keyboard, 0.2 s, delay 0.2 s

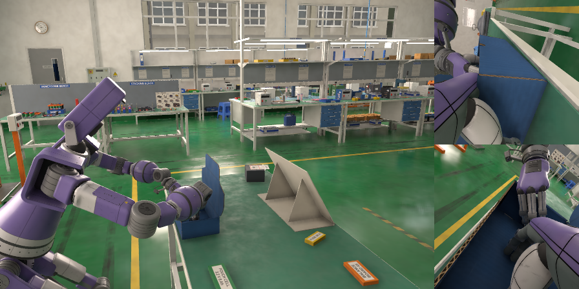R -116 674 1259, 0 100 1, -29 -1 96, 58, tips 15 10 124, 20 85 126, 4 81 125, -13 83 122. L -142 666 1410, 70 72 7, -20 10 97, 25, tips 16 -23 124, 21 -64 126, 4 -61 125, -12 -57 122. Base. Camera 691, 0 24 97, 100 2 0

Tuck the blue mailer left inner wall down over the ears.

R> x2 L> r1 q2 j8 x2
